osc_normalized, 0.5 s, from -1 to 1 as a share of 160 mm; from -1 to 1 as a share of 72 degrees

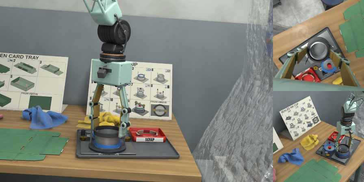R 651 -533 87, 0 0 -100, 52 85 0, 105. Camera -554 -596 451, 98 -2 -18, -1 -100 7

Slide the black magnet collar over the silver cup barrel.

[0.001, 0.004, -0.177, 0.000, 0.000, 0.000, -0.09]
